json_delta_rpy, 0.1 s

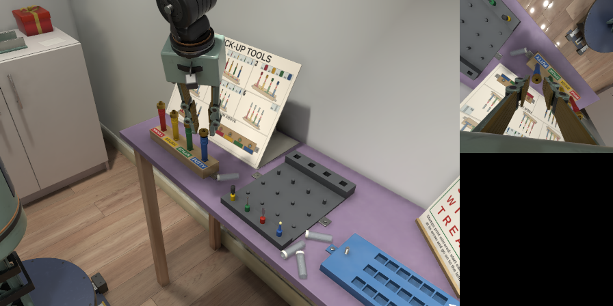R 562 -326 137, 20 16 -97, -61 79 0, 35. Camera 74 -961 637, 54 59 -59, 74 -67 1

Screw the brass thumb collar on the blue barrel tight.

{"arm": {"position": {"x": -0.9, "y": -0.2, "z": -0.6}, "rotation": {"roll": -1.5, "pitch": 1.9, "yaw": 0.0}}}
